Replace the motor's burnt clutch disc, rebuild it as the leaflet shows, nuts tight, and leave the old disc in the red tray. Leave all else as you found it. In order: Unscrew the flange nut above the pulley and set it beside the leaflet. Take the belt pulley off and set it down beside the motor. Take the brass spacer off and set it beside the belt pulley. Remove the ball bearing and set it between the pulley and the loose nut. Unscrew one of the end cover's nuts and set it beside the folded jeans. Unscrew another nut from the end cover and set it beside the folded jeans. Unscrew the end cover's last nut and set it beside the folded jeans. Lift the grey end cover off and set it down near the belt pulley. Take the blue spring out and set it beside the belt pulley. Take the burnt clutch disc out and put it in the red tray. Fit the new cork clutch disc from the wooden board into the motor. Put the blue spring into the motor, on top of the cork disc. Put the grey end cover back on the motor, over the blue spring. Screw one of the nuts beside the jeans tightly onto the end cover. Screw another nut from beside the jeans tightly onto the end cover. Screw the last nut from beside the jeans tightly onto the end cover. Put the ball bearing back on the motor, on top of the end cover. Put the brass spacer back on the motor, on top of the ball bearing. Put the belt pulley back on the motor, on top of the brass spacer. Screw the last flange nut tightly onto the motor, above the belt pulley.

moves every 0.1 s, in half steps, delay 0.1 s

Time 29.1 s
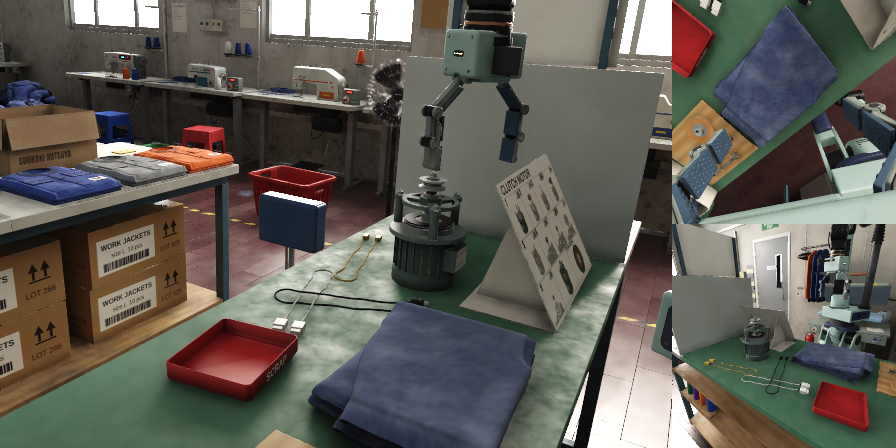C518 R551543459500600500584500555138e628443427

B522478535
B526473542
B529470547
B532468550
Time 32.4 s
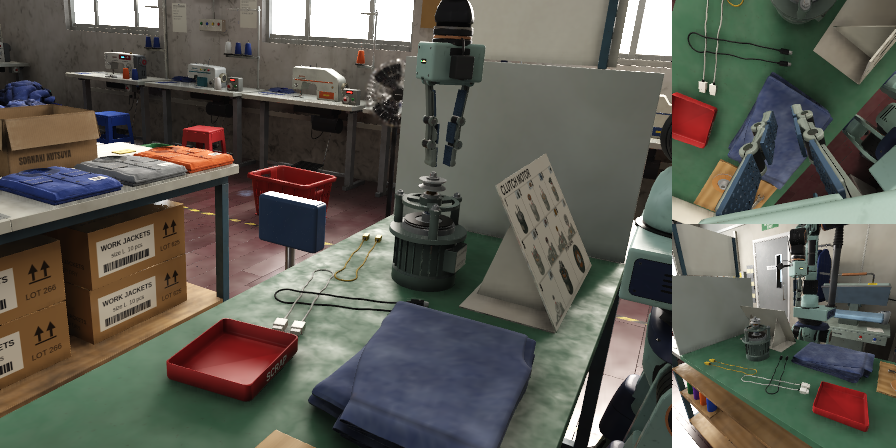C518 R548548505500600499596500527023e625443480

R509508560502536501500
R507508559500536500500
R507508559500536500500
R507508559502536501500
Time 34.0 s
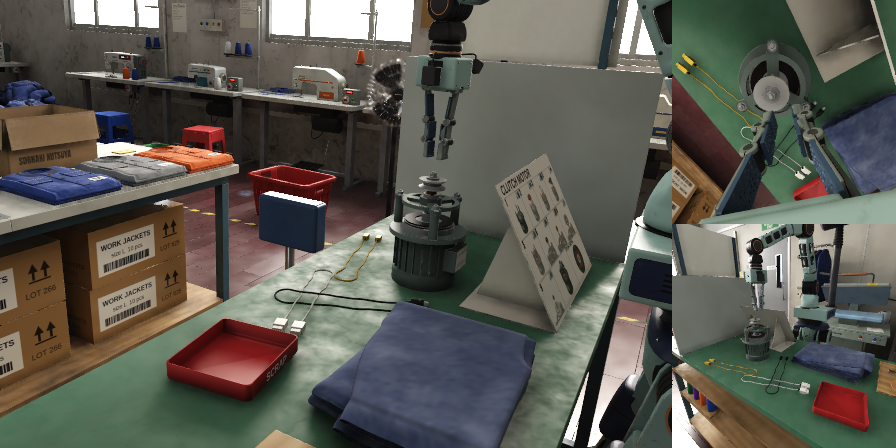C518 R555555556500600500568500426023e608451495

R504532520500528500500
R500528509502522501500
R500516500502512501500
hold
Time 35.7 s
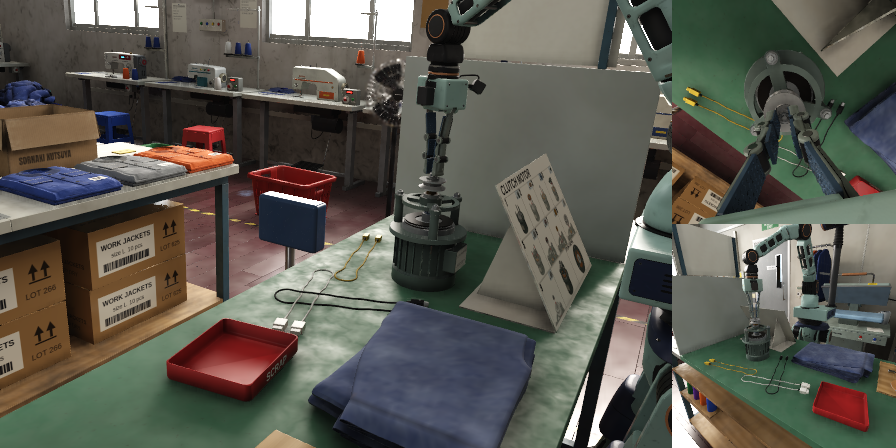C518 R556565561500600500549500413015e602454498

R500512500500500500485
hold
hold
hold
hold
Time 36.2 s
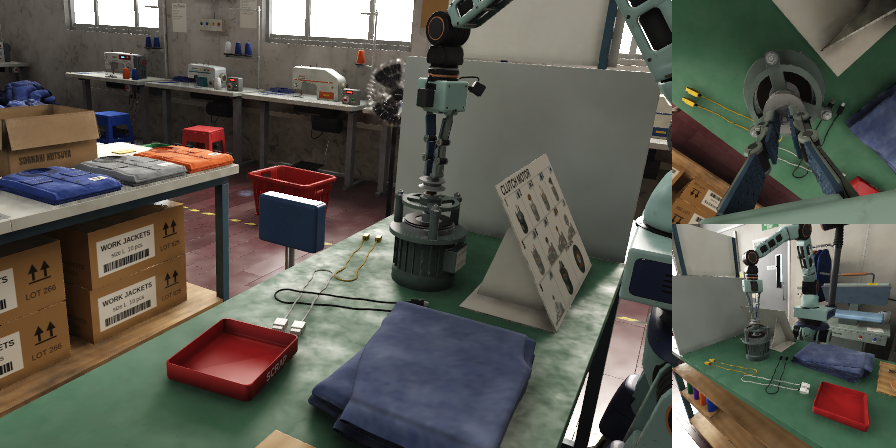C518 R556566561500600500549500413015e602455498

hold
hold
hold
hold
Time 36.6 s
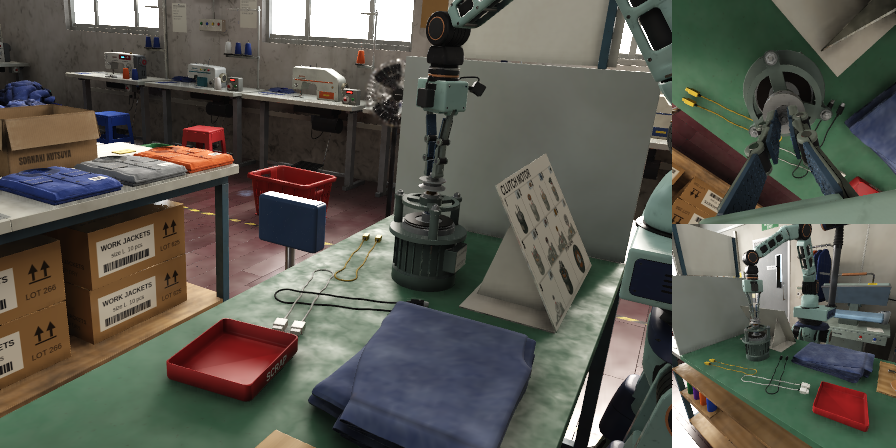C518 R556566561500600500549500413012e602455498

hold
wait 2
R499504502500484500500
R499504502500468500500
R499504502500460500500
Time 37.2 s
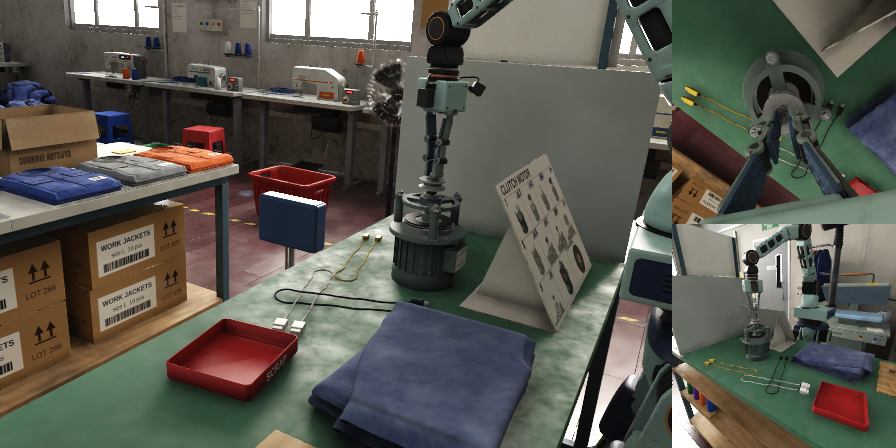C518 R556566561500600500552500415012e602455498

R499504502500458500500
R499502502500458500500
R499498502500454500500
R499498502500432500500
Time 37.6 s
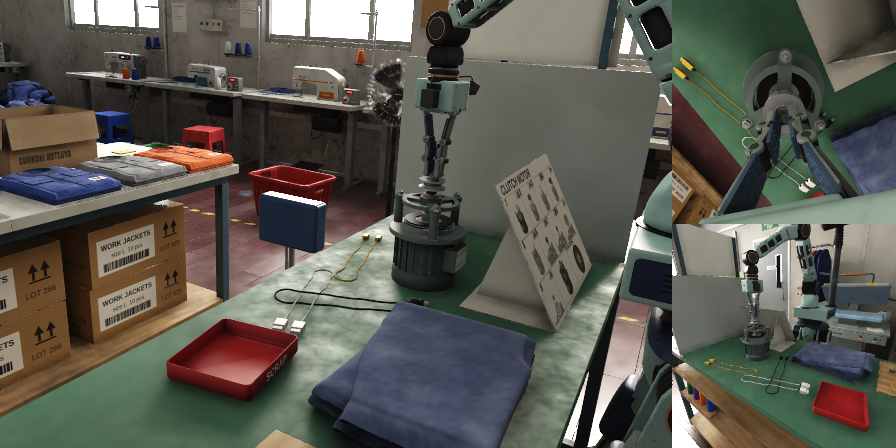C518 R556566561500600500574500433012e604454500

R499498502500410500500
R499498502500398500500
R499498502500396500500
R499498502500396500500
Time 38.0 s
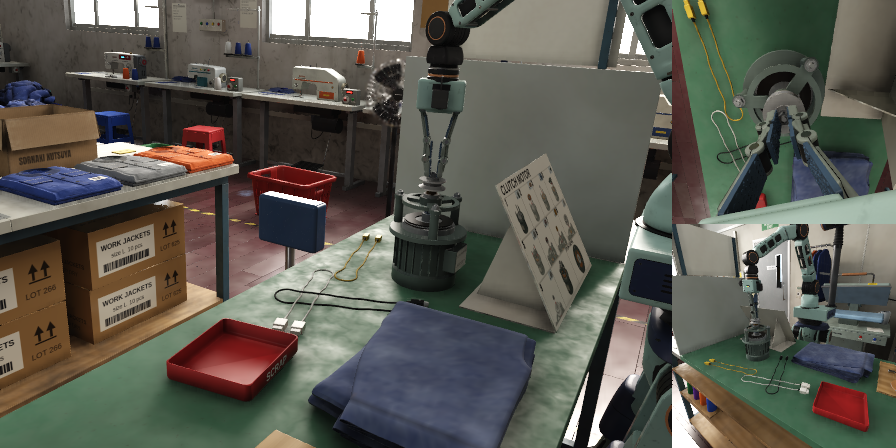C518 R556566561500600500599500489012e606454502

R501498503500396500500
R501498503500396500500
R501498503500396500500
R501498503500398500500
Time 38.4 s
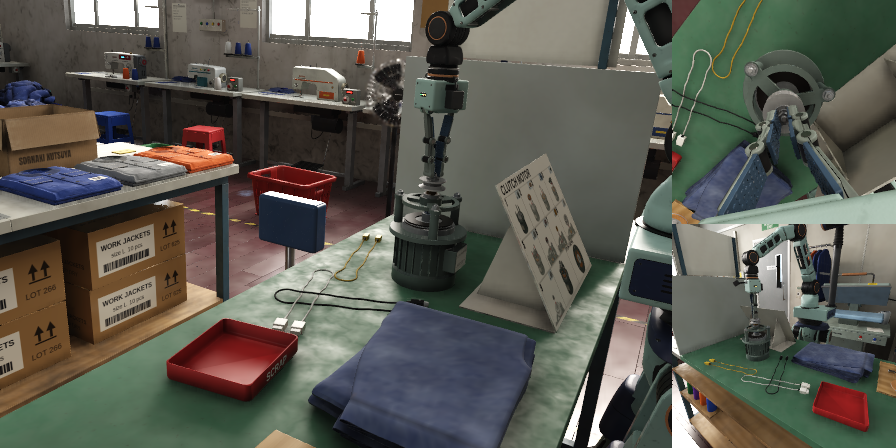C518 R556566561500600500579500562012e609453505

R501498503500398500500
R501498503500396500500
R501496503500396500500
R501496503500396500500
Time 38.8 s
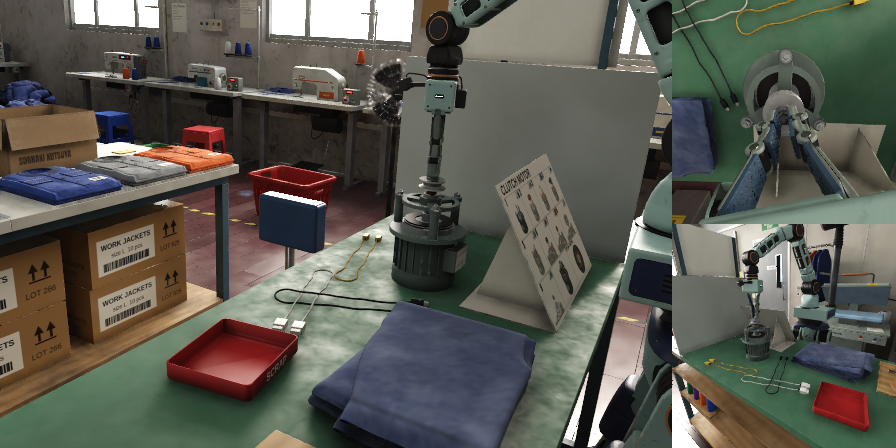C518 R556566561500600500514500599012e612453508

R501496503500398500500
R501496503500396500500
R501496503500396500500
R501496503500396500500
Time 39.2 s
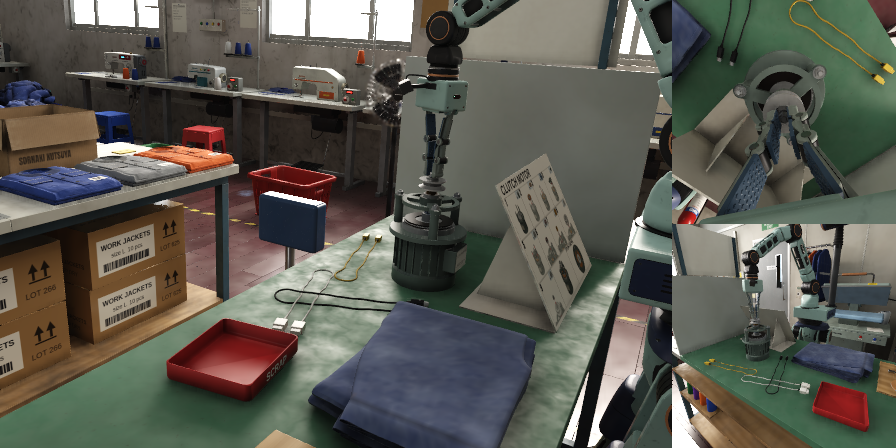C518 R556566561500600500440500580012e615454511

R500496504500396500500
R500496504500396500500
R500496504502404501500
R500496504502440501500
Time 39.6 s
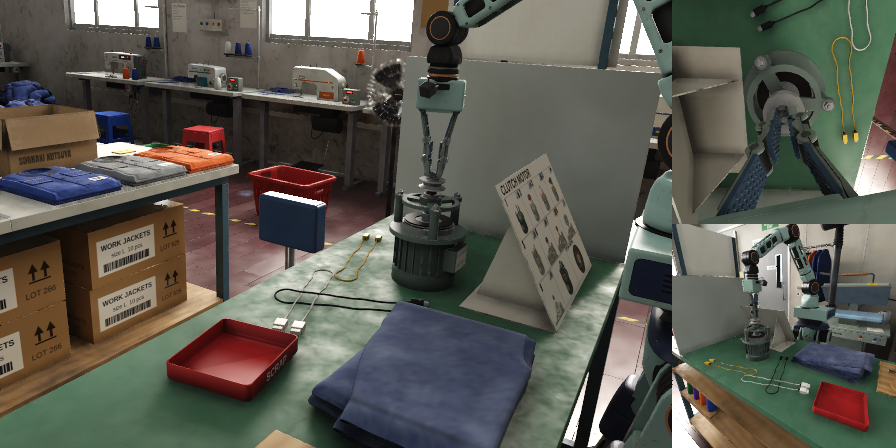C518 R556566561500600499401500515012e618454515

R500494504502482501516
R500494504502522501500
R501496503500552500500
R501502498500580500500
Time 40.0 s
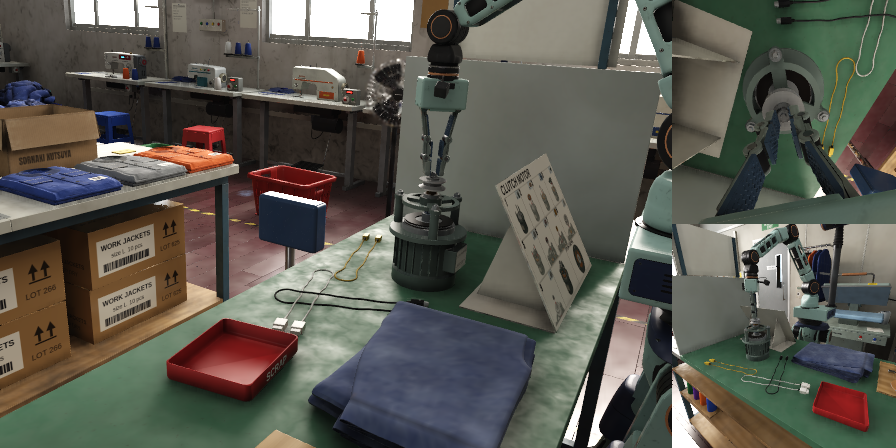C518 R556565562500600500400500495020e619454515

R499502497500602500500
R499500497500610500500
R500500500500612500500
R500500500500612500500
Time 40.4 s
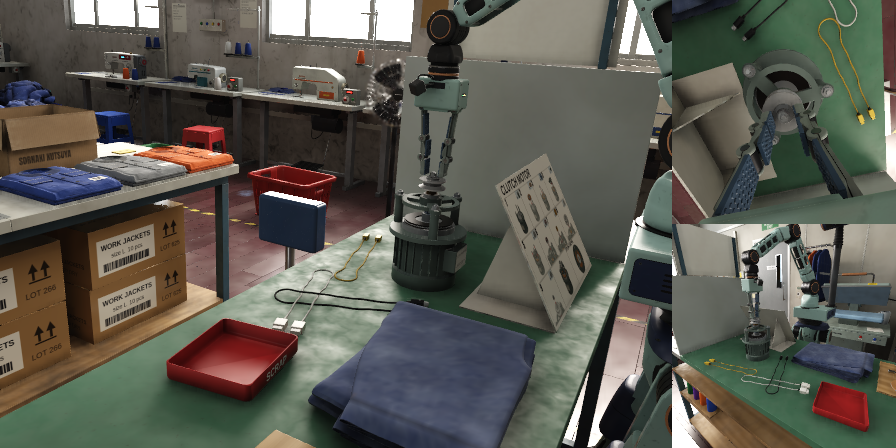C518 R556565561500600500420500561028e616454512

R500500500500610500500
R500500500500610500500
R500500500500612500500
R500500500500610500500
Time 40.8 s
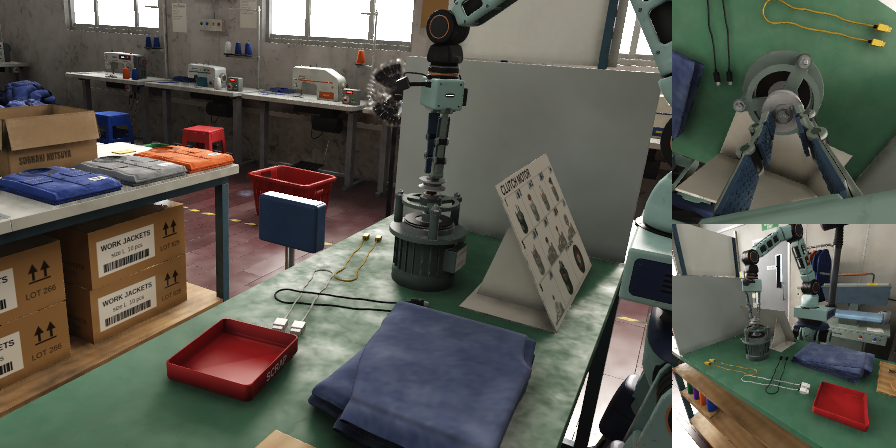C518 R556565561500600500492500600028e613453509

R500500500500610500500
R500500500500612500500
R500500500500612500500
R500500500500610500500
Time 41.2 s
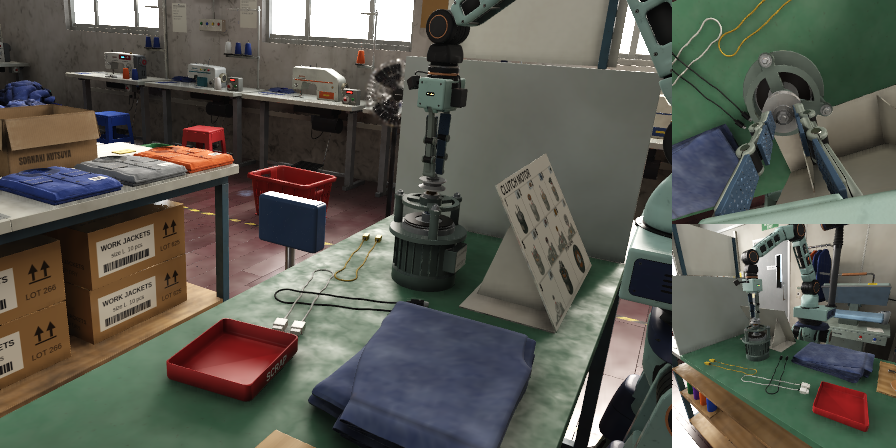C518 R556565561500600500568500573028e610453506

R500500500500612500500
R500500500500610500500
R500500500500612500500
R500500500500612500500
